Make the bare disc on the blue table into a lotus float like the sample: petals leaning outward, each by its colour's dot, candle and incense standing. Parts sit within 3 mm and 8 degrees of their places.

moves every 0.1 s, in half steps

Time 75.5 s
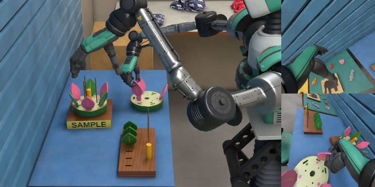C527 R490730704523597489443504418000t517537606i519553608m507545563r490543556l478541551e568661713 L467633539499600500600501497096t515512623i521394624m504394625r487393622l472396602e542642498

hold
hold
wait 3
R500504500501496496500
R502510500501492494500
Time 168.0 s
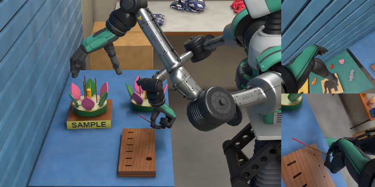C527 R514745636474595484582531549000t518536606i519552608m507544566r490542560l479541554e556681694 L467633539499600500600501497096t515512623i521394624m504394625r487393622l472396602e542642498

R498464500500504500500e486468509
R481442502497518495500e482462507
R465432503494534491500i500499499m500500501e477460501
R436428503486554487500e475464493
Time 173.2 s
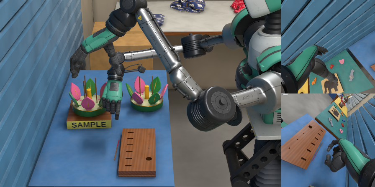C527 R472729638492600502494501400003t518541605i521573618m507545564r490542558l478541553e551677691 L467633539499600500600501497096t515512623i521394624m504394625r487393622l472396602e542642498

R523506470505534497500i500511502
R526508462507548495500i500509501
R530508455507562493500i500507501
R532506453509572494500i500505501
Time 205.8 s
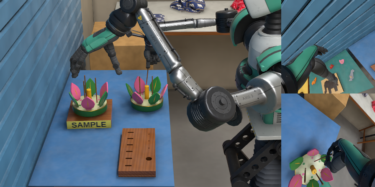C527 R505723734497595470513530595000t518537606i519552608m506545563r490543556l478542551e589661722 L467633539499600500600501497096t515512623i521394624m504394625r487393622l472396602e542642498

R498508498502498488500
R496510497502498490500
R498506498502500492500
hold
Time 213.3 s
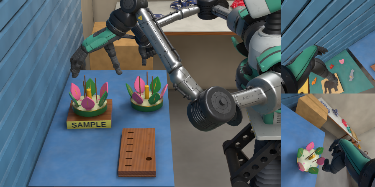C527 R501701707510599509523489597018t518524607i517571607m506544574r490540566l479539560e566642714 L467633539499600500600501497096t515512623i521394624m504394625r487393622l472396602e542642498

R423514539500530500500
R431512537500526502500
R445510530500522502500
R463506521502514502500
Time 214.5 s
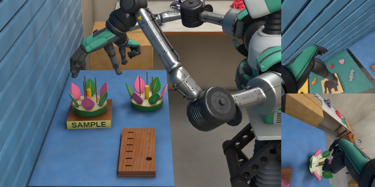C527 R484705717511599507545489589018t518524607i517571607m506544574r490540566l479539560e550645701 L467633539499600500600501497096t515512623i521394624m504394625r487393622l472396602e542642498

hold
R512494492500494500500
R526488483500488500500
R543478472500482500500
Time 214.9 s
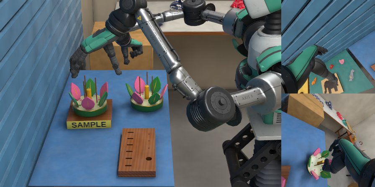C527 R487703714511599507540489591018t518524607i517571607m506544574r490540566l479539560e552644704 L467633539499600500600501497096t515512623i521394624m504394625r487393622l472396602e542642498

R557472461500474500500e552482545
R572466449500468500500e560480547
R579462445500464500500e563478543
R572464449500466498500e556476534 Le503498496
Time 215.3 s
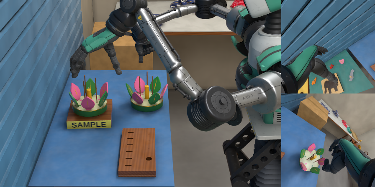C527 R501696704508599510517488598018t518524607i517571607m506544574r490540566l479539560e565640713 L467633539499600500600501497096t515512623i521394624m504394625r487393622l472396602e542642498

R560470457498472498500e543476521
R543482470498480498500e532484515
R524488482498488498500e519486508
R512496492
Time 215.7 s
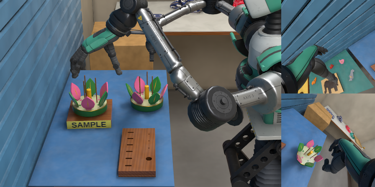C527 R509692698507599511504489599018t518524607i517571607m506544574r490540566l479539560e572636717 L467633539499600500600501497096t515512623i521394624m504394625r487393622l472396602e542641498

R505496497500498498500
R502498498
hold
hold
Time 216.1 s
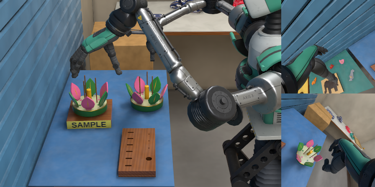C527 R509692698508599511504489599018t518524607i517571607m506544574r490540566l479539560e572636717 L467633539499600500600501497096t515512623i521394624m504394625r487393622l472396602e542641498

hold
hold
hold
hold
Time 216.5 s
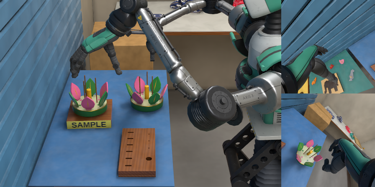C527 R509692698508599511504489599018t518524607i517571607m506544574r490540566l479539560e572636717 L467633539499600500600501497096t515512623i521394624m504394625r487393622l472396602e542641498

hold
hold
hold
hold
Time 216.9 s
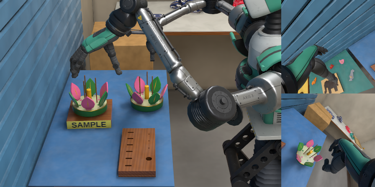C527 R509692698508599511504489599018t518524607i517571607m506544574r490540566l479539560e572636717 L467633539499600500600501497096t515512623i521394624m504394625r487393622l472396602e542641498

done
